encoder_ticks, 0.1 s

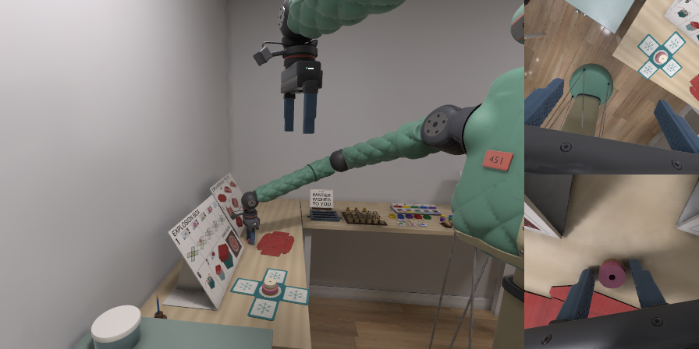R joints 17 73 -36 82 75 -70 -8, 626 -771 867, -1 0 -100, 19 -98 0, 44. L joints 107 20 -83 106 -72 97 -92, 633 -110 1444, 0 0 -100, 0 -100 0, 110. Torso joints 881. Base. Camera 824 419 1457, -21 -96 -20, -98 21 0
2240,2875,1634,2985,2898,1255,1956,44,3261,2272,1100,3252,1231,3152,1003,110,881,0,0,2048

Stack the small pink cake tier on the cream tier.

2240,2875,1634,2983,2900,1254,1954,41,3261,2272,1099,3251,1230,3152,1003,110,881,0,0,2048
